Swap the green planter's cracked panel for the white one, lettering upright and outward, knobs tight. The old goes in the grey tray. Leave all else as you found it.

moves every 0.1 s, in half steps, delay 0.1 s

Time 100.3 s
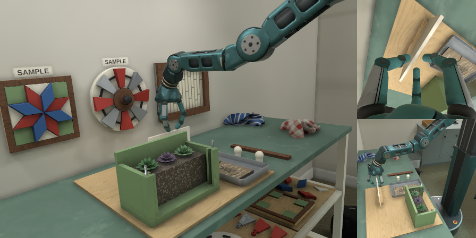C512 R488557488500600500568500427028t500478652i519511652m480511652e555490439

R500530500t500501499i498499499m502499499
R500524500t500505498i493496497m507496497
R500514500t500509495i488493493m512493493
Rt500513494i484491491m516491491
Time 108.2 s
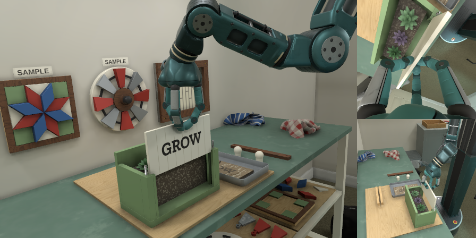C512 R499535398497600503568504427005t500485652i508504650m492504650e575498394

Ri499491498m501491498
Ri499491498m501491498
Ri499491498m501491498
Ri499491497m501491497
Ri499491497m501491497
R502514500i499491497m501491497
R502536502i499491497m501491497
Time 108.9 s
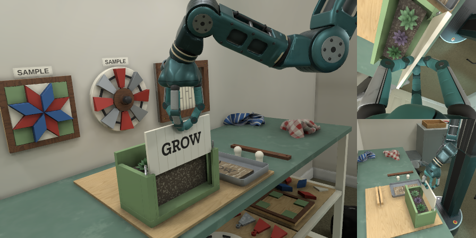C512 R499535398497600503568504427005t500485652i508504650m492504650e575498394

R502552502i499491497m501491497
R502558502i499491497m501491497
R502562500i499491497m501491497
R500562500i499491498m501491498
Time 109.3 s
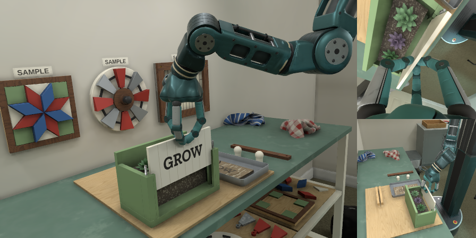C512 R500545399498600503568504427005t500485652i508504649m492505649e577499394

R500556500i499491498m501491498
R502548500i499491498m501491498
R502530500i499491497m501491497
R500510500i499491497m501491497
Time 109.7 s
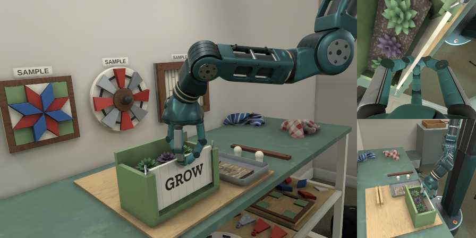C512 R500557399498600504568504427005t500485652i508504650m492505650e578499394

Ri499491497m501491497
Ri499491497m501491497
R500502500t500514493i497495498m502495498
Rt500506497i500496499m500496499
Rt500499500i501500500m499500500
Rt500499500
Rt500499500i502501500m498501500
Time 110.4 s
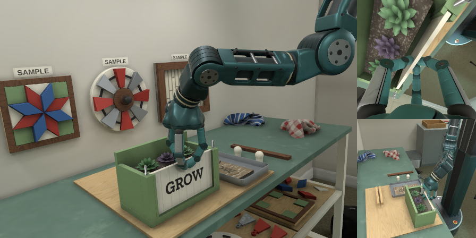C512 R500559399497600503568504427008t500483652i508505650m492505649e578499394

Rt500499499i502501500m498501500
Ri502501500m498501500
Ri502501500m498501500
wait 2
R500466500t500498500i501501500m499501500
R502436504500504500500t500492501i509505502m491505502
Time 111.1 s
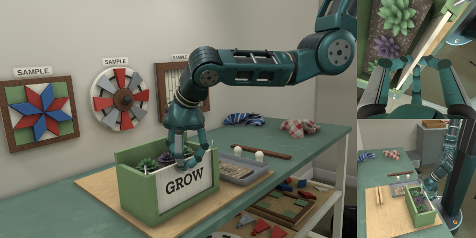C512 R500559399497600503568504427012t500482651i511506650m489506649e578499394

R520424526500522500500t500486501i515509502m485509502
R541428555498542500500t500482501i519511502m481511502
R561454581498550498500i515509501m485509501
R573482599500550498500
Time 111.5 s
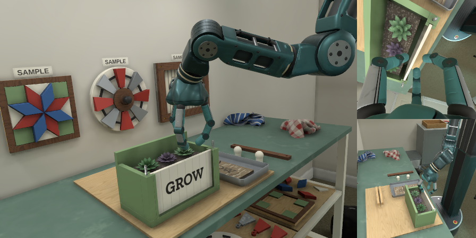C512 R504544404497600503555504417040t500469652i523514652m476514651e580500396

R579500603500548498500t500498500
R579508603500544498500
R579514603500542498500
R579520601500542498500
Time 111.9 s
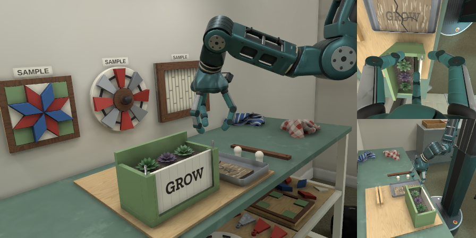C512 R523543429499600503519503402059t500462652i533519652m467519652e591504403

R577524601502540500500
R575526601502538500500
R575530601500540498500
R575534599500540498500
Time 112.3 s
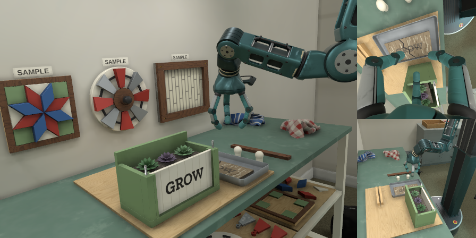C512 R538547448500600502492502400059t500462652i533519652m467519652e596505406

R575538599502538500500
R573540597502540500500
R571546597502542498500
R569552595502542498500
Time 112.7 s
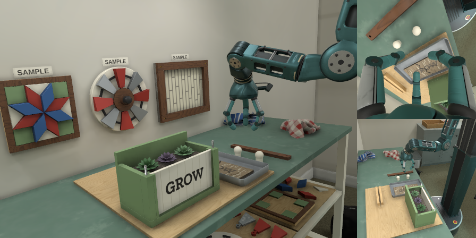C512 R554555469500600501462501407059t500462652i533519652m467519652e599505411

R563562587502544500500
R553568575502544500500
R535566548502534500500
R516554522502522500500
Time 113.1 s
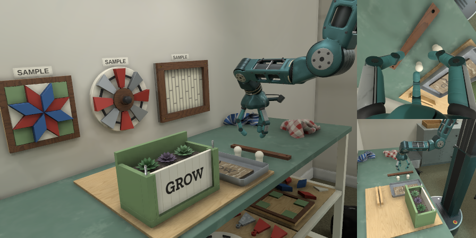C512 R568568488501600501434501425059t500462652i533519652m467519652e596502422

R504532506
hold
R498502500500500500500
hold
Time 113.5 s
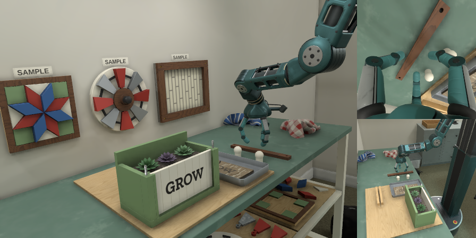C512 R571576491501600501427502432059t500462652i533519652m467519652e594500426

hold
hold
R500514500t500505500i496498500m503498500
R500528500
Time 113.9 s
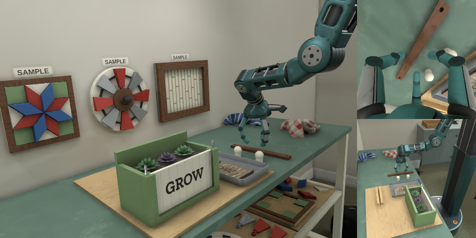C512 R570576491501600501427501432059t500462652i533519652m467519652e594500426

R500532500t500505500
R500532502t500505500i497498500m503498500
R500530502t500505500i497498500m503498500
R500526500t500505500i497498500
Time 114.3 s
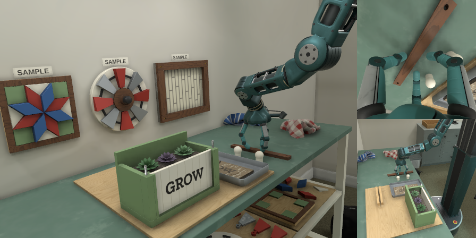C512 R570583491501600501427501432050t500468652i529517652m470517652e592499429

R500514500t500505500i497498500m503498500
Rt500505500i497498500m503498500
Rt500505500m503498501
R500504500t500499500i497498501m503498501
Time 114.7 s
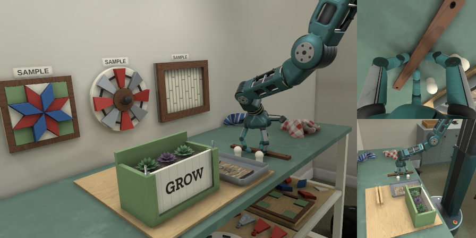C512 R570586491501600501427501432041t500474652i526515652m474515652e591498431

Rt500499500i501500501m504498501
Ri501501500m504498500
Rm505497500
Rt500504499i496497499m503498499
R504504498t500507497i491495497m507496497
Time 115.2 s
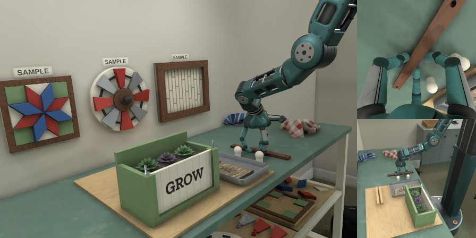C512 R570586491500600501427501431039t500473653i526515652m477513653e591498431

R504502496t500508497i490494497m507496497
R502500498t500508497m507496497
R500498498i495497499
R500496500i497497499m505497498
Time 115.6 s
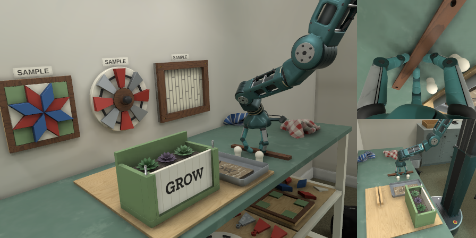C512 R570586491501600501427501432033t500474652i521512651m479512651e591498430

R500498500i497497499
hold
Ri497497498m504496498
R500494500i497497498m504496498
R500470500i497496499m504496499
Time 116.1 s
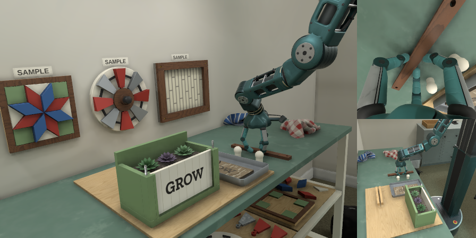C512 R570585491501600501427501432033t500474652i521512651m480512651e591498430

R498442496500498500500i498496499m503496498
R488418484500484500500i498496499m503496498
R476406466500468498500i498496498m503495498
R461410446500462498500i498496499m503495499
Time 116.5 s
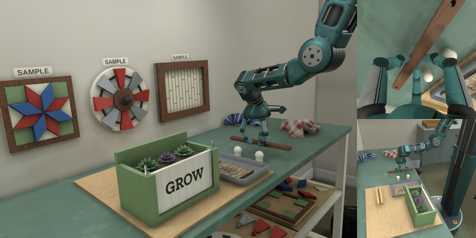C512 R569574490501600501431502428033t500474652i521512651m480512651e594501424

R447420429500460500500i498495499m503495499
R439434419500460500500i498495499m503495499
R435442415500462500500i498495499m502495498
R433448411500462500500i498495499m502495498
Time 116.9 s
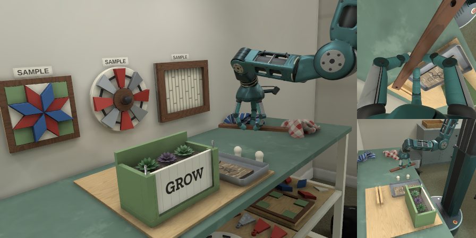C512 R559556476501600503454503411033t500474652i521512651m480512652e598504413

R433454409498462500500i499495499m502495498
R431460409498462500500i499495498m502495498
R429464407498462500500i499495499m502495499
R429468407500464500500i499495499m502495499
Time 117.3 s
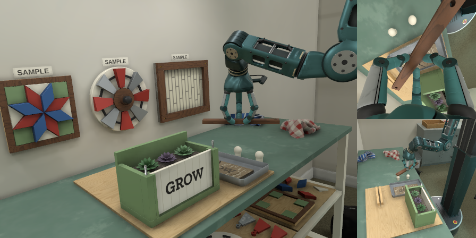C512 R544546456500600503481503402033t500474652i521512652m480512651e597505408

R429470405500464500500i499495499m501495499
R427472405498462500500i499495499m502494499
R425476403498462500500i499495499m502494499
R427482403500462500500i499495499m502494499
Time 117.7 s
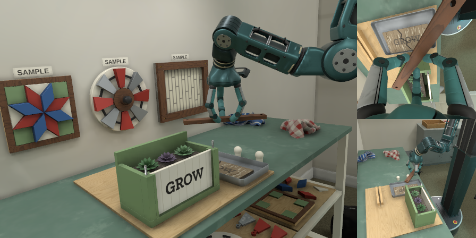C512 R529539436500600504509504400033t500474652i521512651m479512652e592504404

R427486403500460500500i499495499m502494498
R427492405498458502500i499495499m502494498
R429502407498456502500t500509497i499495499m502494498
R435516411498454502500i499495499m501495499
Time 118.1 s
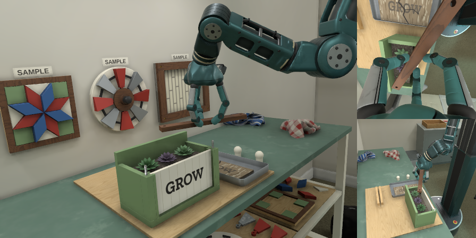C512 R513536415499600504538504408033t500474652i521512651m480512652e582501399

R441530423500454502500i499495499m501495499
R463542452500464502500i499495499m501494499
R486546480498478502500i499495499m502494499
R498532498i499495499m502494498
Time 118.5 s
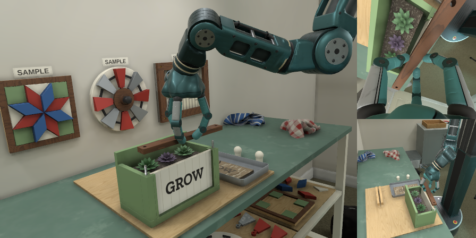C512 R500544398498600504567504426033t500474652i521512651m479512652e578499394

Ri499495499m502494498
R502502502500500500500i499495499m502494498
R500500500i499495499m501494499
Ri499495499m501495499
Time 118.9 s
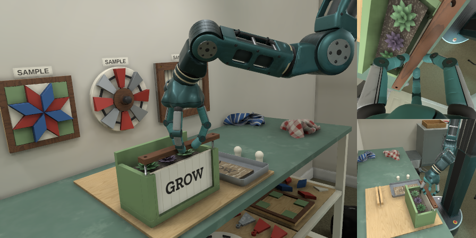C512 R500546398497600503568504427033t500474652i521512651m480512652e578499394

Ri499495499m501494499
Ri499495499m502494498
Ri499495499m502494498
Ri499495499m502494499
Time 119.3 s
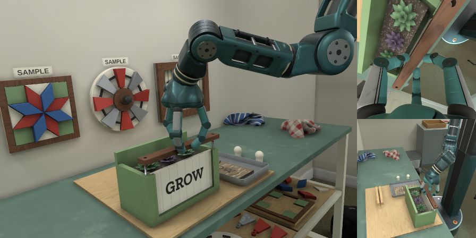C512 R500546398497600503568504427033t500474652i521512651m479512652e578499394

Ri499495499m501495499
Ri499495499m501495499
R498500500498500498500i499495499m502494498
R496502500496498496500i499495499m502494498
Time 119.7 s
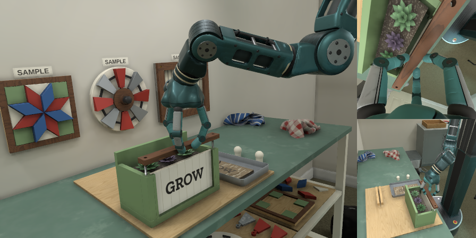C512 R500546398497600503568504427033t500474652i521512651m479512652e578499394

R498500500496498498500i499495499m502494499
R500500500498500500500i499495499m501495499
R500508500i499495499m501495499
R500516498i499495499m502494498
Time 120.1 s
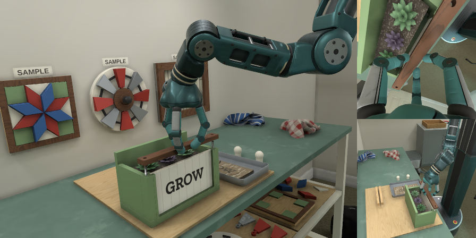C512 R500547398499600501569501427033t500474652i521512651m479512652e577499395

R500512498i499495499m502494498
R500506500i499495499m502494498
Ri499495499m501495499
Ri499495499m501495499
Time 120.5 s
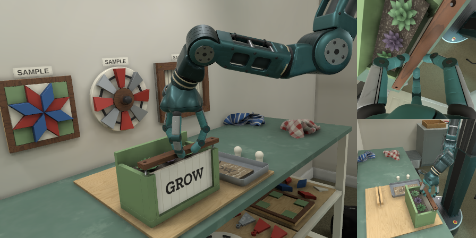C512 R500549398499600501569501427033t500474652i521512651m480512652e577499395

Ri499495499m501495499
Ri499495499m502494499
Ri499495499m502494499
Ri499495499m502494499
R500502500i499495499m502494498
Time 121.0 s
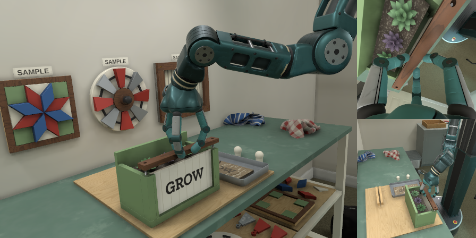C512 R500549398499600501569501427033t500474652i521512651m479512652e577499395

R500514500i499495499m502494498
R500526500i499495499m502494498
R500520500i499495499m501494498
Ri499495499m501494499
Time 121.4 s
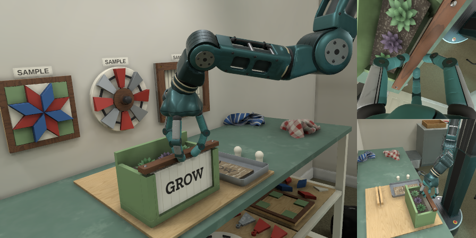C512 R500552398499600501569501427033t500474652i521512651m480512652e577499395

Ri499495499m502494499
Ri499495499m502494499
Rt500507498i500496500m501496499
Rt500502499i500499499m500499499
Rt500499500i501500500m499500500
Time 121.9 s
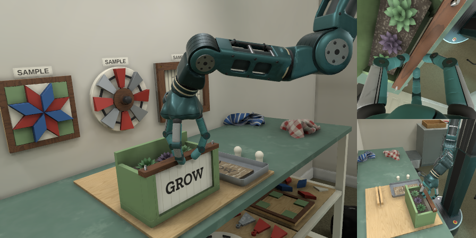C512 R500553398499600501569501427033t500474653i521512652m479512652e578499395

Rt500499500i501501500m499501500
Rt500499500i502501500m498501500
Rt500498500i503502500m497502500
Rt500495499i506503500m494504500
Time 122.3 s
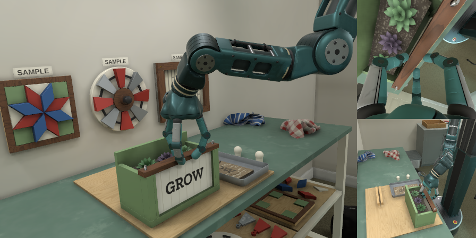C512 R500553398499600501569501427037t500471653i523513651m478513652e578499395

Rt500495500i506503501
Rt500497500
Rm498501500
hold
hold
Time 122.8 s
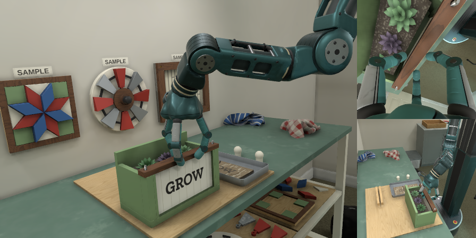C512 R500553398499600501569501427049t500467653i528516652m472516652e578499395

R500498500
R500494500
R500486500m499500500
R502470502500504500500
R508456508498510498500
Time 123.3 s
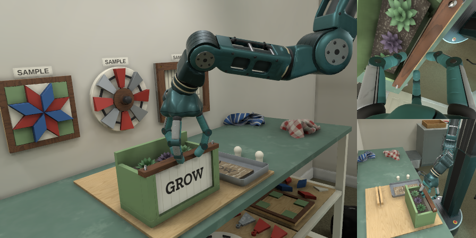C512 R500551398499600501568501427049t500467653i528516652m472516652e578499395

R532456536494524496500
R559466569492538494500
R577480587490540492500
R583490591492538494500
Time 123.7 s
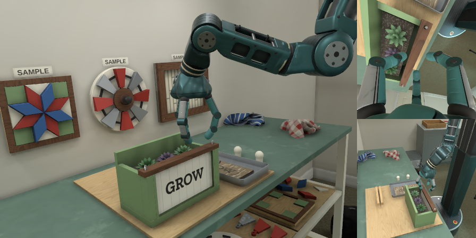C512 R511542410502600495549494413050t500467653i528516652m471517652e582501399

R583500591492534496500
R583506589492532496500
R581510589492532496500
R581514589494532496500
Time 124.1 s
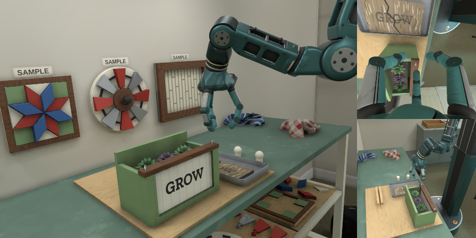C512 R527542428502599488528488405050t500467653i528516652m471517652e591504404

R581518589494532496500
R581522589494532498500
R579530589492532498500
R579536587492532498500
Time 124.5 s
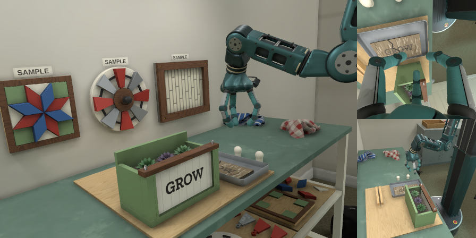C512 R545547447500598482504482402050t500467653i528516652m471517652e599505407

R577546583494532500500
R571556577494532500500
R559570565494532500500
R545578551494530502500
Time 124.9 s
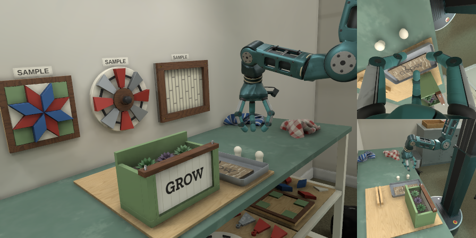C512 R561558464495597476480475405050t500467653i528516652m471517652e603505411

R526572528496520502500
R510556512500512500500
R500532502
R498510500
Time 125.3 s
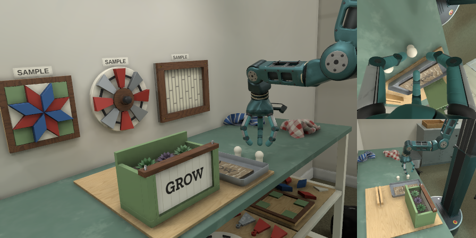C512 R566572469490596473467472410050t500467653i528516652m471517652e603505414

hold
R500500500
hold
hold
hold
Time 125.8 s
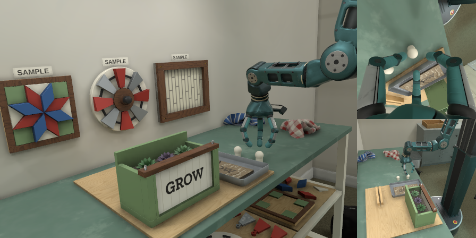C512 R566572470490596474467473410050t500467653i528516652m471517652e602505414

R502520500t500505500i496498500m503498500
R504540502
R502546502t500505500i496498500m503498500
R500540502t500505500i496498500m503498500
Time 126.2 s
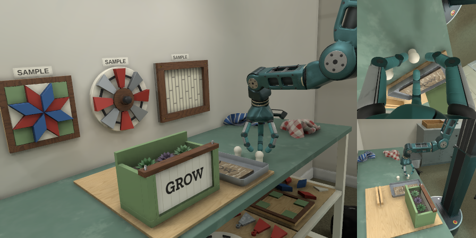C512 R566579470490596474467472410042t500471653i525515652m474515652e602504415

R500522502t500505500i496498500m503498500
R500506500t500505500i496498500m503498500
Rt500505500i496498500m503498500
Rt500505500i496498500m503498500
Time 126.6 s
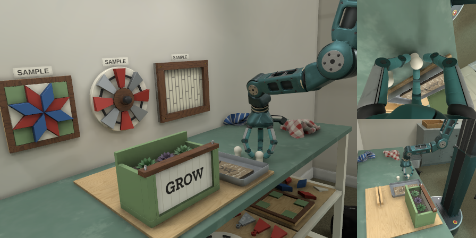C512 R566582470490596474467472410033t500477653i522512652m477513652e601504416

Rt500505500i496498500m503498500
Rt500505500i496498500m503498500
Rt500505500i496497500m503498500
Rt500502499i498499499m502499500
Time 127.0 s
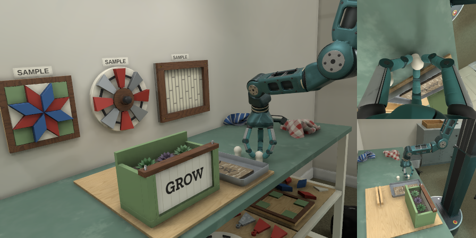C512 R566582470490596474467473410026t500482653i518511653m479512652e602504416

Rt500505497i494496496m506497497
Rt500508495i489494494m510494495
Rt500509496m511494495
hold
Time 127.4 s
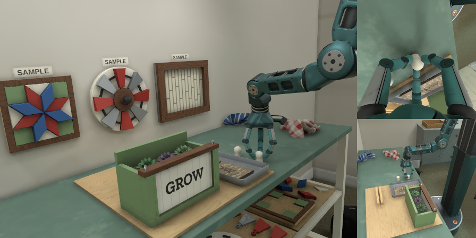C512 R566582470490596474467473410023t500483652i517510652m480511652e602504416

R500496500t500507497
R500470500
R498438498500496500500
R482414484500478500500
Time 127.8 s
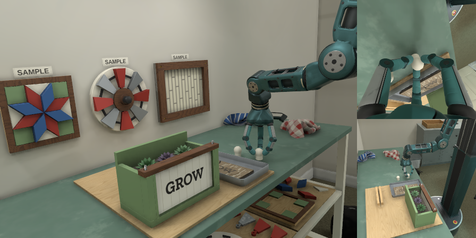C512 R566575470491596474468473409023t500483652i517510652m480511652e602505414

R464404466498460500500
R447408445498452500500
R431420431500452500500
R423432423500454500500
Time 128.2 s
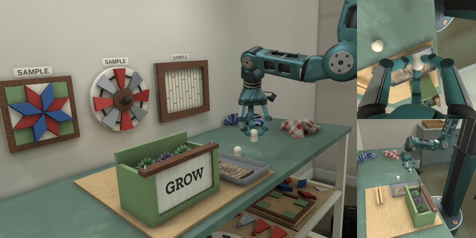C512 R557558461498596473494473404023t500483652i517510652m480511652e602505412

R419440421498454500500
R417446419498456500500
R415450415498456500500
R413454413498456500500
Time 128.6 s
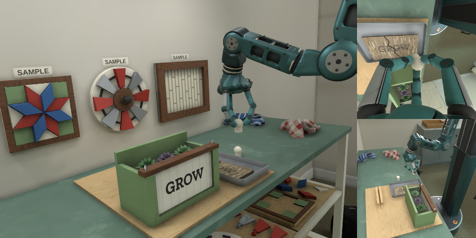C512 R540545444507596475526474407023t500483652i517510652m480511652e596504410

R413460413498458500500
R413464413498458500500
R413466413498458500500
R413470411498458500500
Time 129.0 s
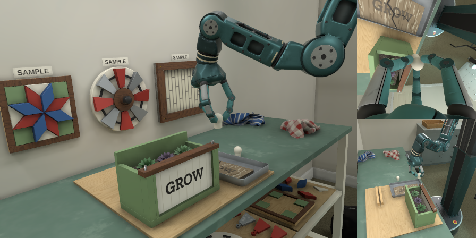C512 R522536425516596478555473421023t500483652i517510652m480511652e583501408

R413472411498458500500
R411476411498456502500i489495496m511494495
R411480411498454502500i489495496
R413486409500452502500i489496495
